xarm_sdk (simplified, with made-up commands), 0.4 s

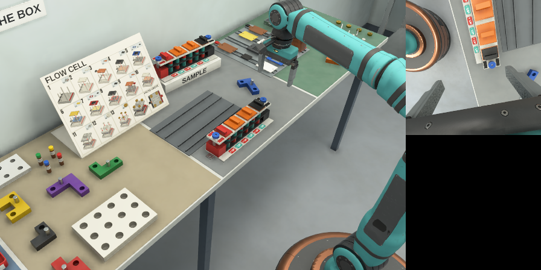R 581 34 245, 0 0 -100, 96 30 0, 110. Camera -273 859 1030, 62 -39 -68, -51 -86 3
arm.set_servo_cartesian([580.6, 34.0, 244.8, -179.9, 0.1, 107.2])
arm.set_gripper_position(849)

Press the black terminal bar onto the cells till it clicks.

arm.set_servo_cartesian([577.6, 34.0, 248.3, -179.7, 0.0, 107.2])
